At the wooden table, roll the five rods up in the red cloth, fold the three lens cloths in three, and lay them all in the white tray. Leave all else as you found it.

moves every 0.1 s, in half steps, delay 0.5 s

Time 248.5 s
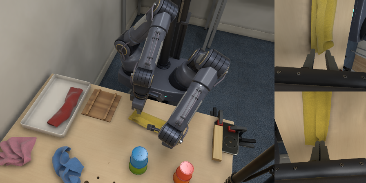C549 R520729416500600500470500405001e541638485 L560738395525580555533440572027e585654420

hold
L502500503
L503502505
L506504506
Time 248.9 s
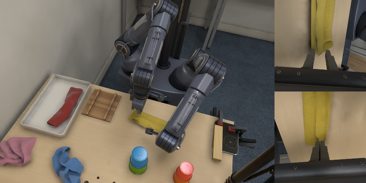C549 R520729416500600500470500405001e541638485 L560739395527576558533435569027e583657418

L509506507
L511508507
L511508510
L509504511
L508500514
L508500514
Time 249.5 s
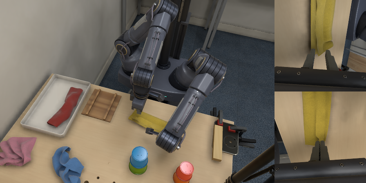C549 R520729416500600500470500405001e541638485 L561740396527576558533436569027e584657418

L505500513499500498500
L503498510
L502496508
hold
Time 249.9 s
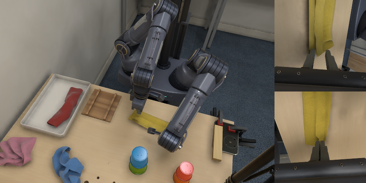C549 R520729416500600500470500405001e541638485 L563741398527576558533436569027e586655419

hold
hold
L499500503500500500495
hold
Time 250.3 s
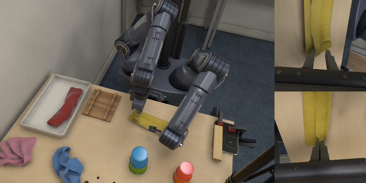C549 R520729416500600500470500405001e541638485 L564741400528577558532436569027e586654420

hold
L498498501500500500495
hold
L499498503498500501495
L501498502
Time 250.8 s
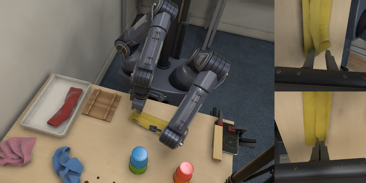C549 R520729416500600500470500405001e541638485 L564741400528576558532436569022e586654420

L501498502500500500497
hold
L498500501500500500497
hold
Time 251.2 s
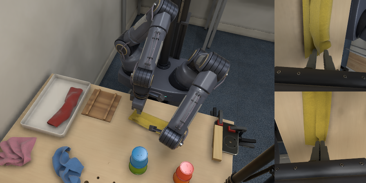C549 R520729416500600500470500405001e541638485 L564741400527577558533436570012e586654420

hold
hold
L501498502500500500497
hold
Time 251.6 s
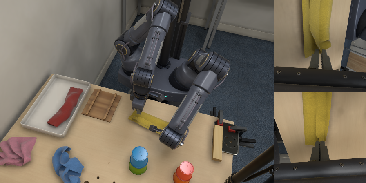C549 R520729416500600500470500405001e541638485 L564741400527577558533436569002e587654420

hold
L499498503500500500504
hold
hold
hold
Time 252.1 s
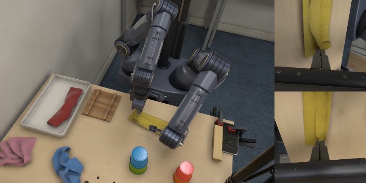C549 R520729416500600500470500405001e541638485 L564741400527577558533436569002e587654420

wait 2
L498496501494500501500
L500494500489500504500
L499490498483502507500
L498488497480502509500
L496484498478500510500
L495482496478500510500
L496482493478500510500
L496482493478500510500
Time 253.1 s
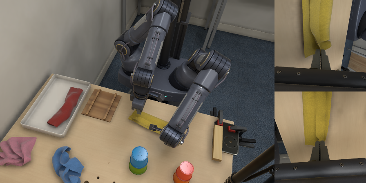C549 R520729416500600500470500405001e541638485 L564740400526580554534440572002e588651422

L496482493477500511500
L496482493477500511500
L495484491478500510500
L495484491478500510500
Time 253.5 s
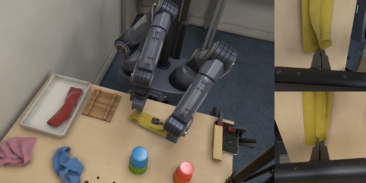C549 R520729416500600500470500405001e541638485 L563738399520589541538454580002e593644428

L495486491478500510500
L496490493478500510500
L497492495482500508500
L497494499489500504500
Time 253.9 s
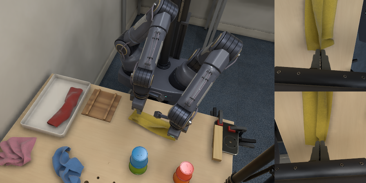C549 R520729416500600500470500405001e541638485 L563734397513596526541471586002e598638435

L498496501495500503500
hold
hold
hold
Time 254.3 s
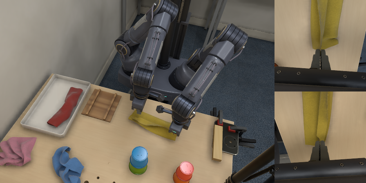C549 R520729416500600500470500405001e541638485 L562732395506599511543487589002e602634441

hold
hold
R498500501503502498525
R496500500509502495500
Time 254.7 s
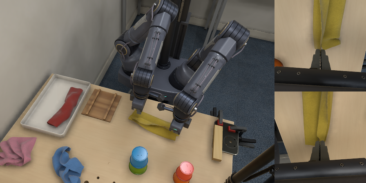C549 R520729416500600500470500405001e541638485 L562732395504600508543491590002e603634442

R492502498515502494500
R489502497521504492500
R487504494523506491500
R485504495522506490500e482524446
R485504495522504490500
R484506493523504491500
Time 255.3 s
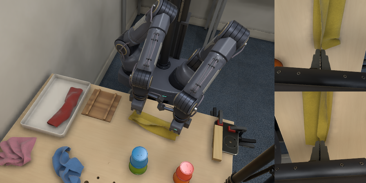C549 R520729416503600506469506405013e539639481 L562732395504600508543491590002e603634442

R484508493523504491500
R484510496523506491500
R487510498522506490500
R487512498522506490500
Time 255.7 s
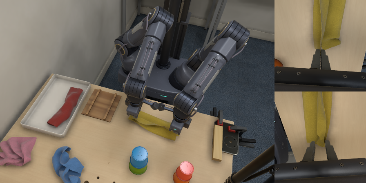C549 R517730414510597522467524409026e535643470 L562732395504600508543491590002e603634442

R491512501523504491500
R494514501523504491500
R495512503523504491500
R496510505522504490500
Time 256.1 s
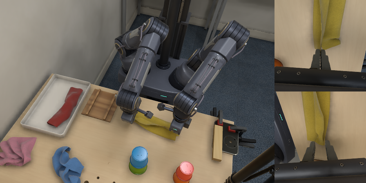C549 R514732413517591537466541415026e529649459 L562732395504600508543491590002e603634442

R499508505517504493500e488532472
R499504503511502496500
R501502502
hold
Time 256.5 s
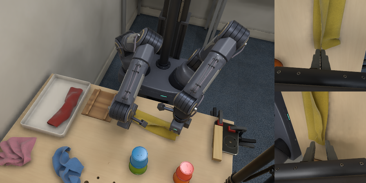C549 R512735412524583551466556424026e524656451 L562732395504600508543491590002e603634442

hold
hold
hold
R499500503
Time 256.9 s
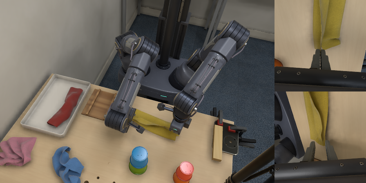C549 R512736413528577558467564431026e522661447 L562732395504600508543491590002e603634442

R499502505
R499506510
R499510514
R497512515
R497514515500502500500
R498514517
R501512518
